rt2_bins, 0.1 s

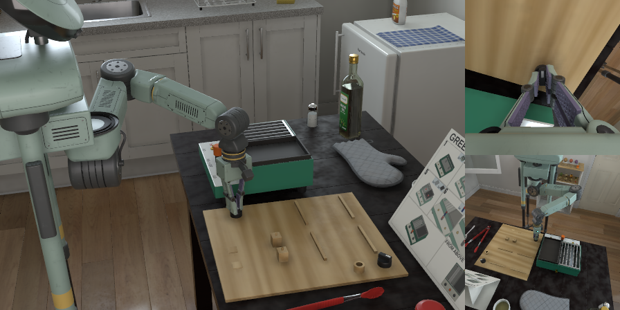R 587 76 42, 0 0 -100, -98 -19 0, 11. Base. Camera 150 -1312 939, 27 85 -45, 95 -31 -4

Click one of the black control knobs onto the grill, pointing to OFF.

0 128 128 132 128 128 128 254 128 128 128
